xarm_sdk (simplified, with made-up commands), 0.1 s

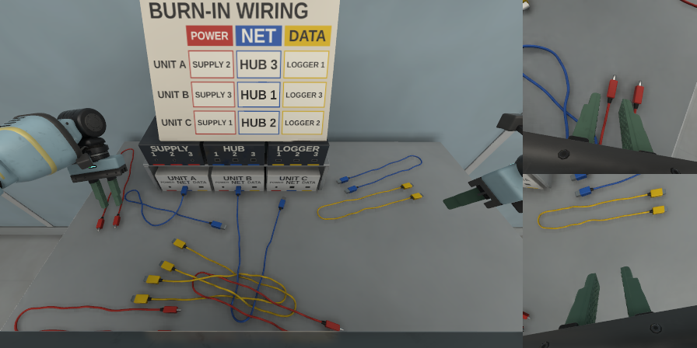R 410 -384 199, 29 10 -95, 34 -94 0, 28. L 504 407 57, -48 -11 -87, -23 97 1, 25. Base. Head 0 48. Camera 164 0 547, 67 0 -74, 0 -100 0
right.set_servo_cartesian([410.2, -383.6, 199.5, 179.9, -18.2, 20.0])
right.set_gripper_position(217)
left.set_servo_cartesian([504.0, 406.6, 57.1, 179.6, -29.7, -166.6])
left.set_gripper_position(190)
base.move(0.0, 0.0, 0.0)
head.move(0.0, 48.0)

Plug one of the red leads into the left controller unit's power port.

right.set_servo_cartesian([410.3, -383.7, 199.4, 179.9, -18.2, 20.0])
left.set_servo_cartesian([498.6, 406.8, 44.8, 179.6, -29.7, -166.5])
